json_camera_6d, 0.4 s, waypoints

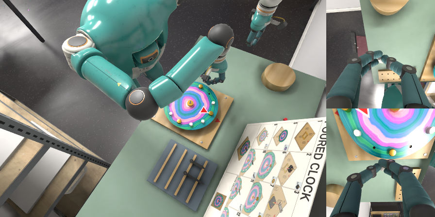R 193 -112 770, 11 41 90, -85 -43 30, 0, tips 0 -7 145, 12 3 145, -12 14 147. L 359 -272 779, 9 41 91, -62 74 -27, 0, tips 0 10 145, 12 -4 145, -12 -11 147. Base. Camera 1594, -10 -42 -90
{"right": {"position": [0.193, -0.112, 0.770], "rotation": [-0.509, 0.805, -0.305, -0.854, -0.427, 0.298], "gripper": 0.000, "thumb": [0.000, -0.007, 0.145], "index": [0.012, 0.003, 0.145], "middle": [-0.012, 0.014, 0.147]}, "left": {"position": [0.359, -0.272, 0.779], "rotation": [0.782, 0.532, -0.325, -0.616, 0.739, -0.273], "gripper": 0.000, "thumb": [0.000, 0.010, 0.145], "index": [0.012, -0.004, 0.145], "middle": [-0.012, -0.011, 0.147]}, "base": [0.000, 0.000, 0.000]}

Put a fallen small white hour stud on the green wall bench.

{"right": {"position": [0.253, -0.150, 0.825], "rotation": [-0.609, 0.748, -0.263, -0.786, -0.525, 0.326], "gripper": 0.000, "thumb": [0.000, -0.002, 0.143], "index": [0.012, 0.002, 0.145], "middle": [-0.012, 0.007, 0.144]}, "left": {"position": [0.359, -0.272, 0.779], "rotation": [0.788, 0.525, -0.322, -0.609, 0.743, -0.278], "gripper": 0.000, "thumb": [0.000, 0.006, 0.143], "index": [0.012, -0.004, 0.145], "middle": [-0.012, -0.004, 0.144]}, "base": [0.000, 0.000, 0.000]}
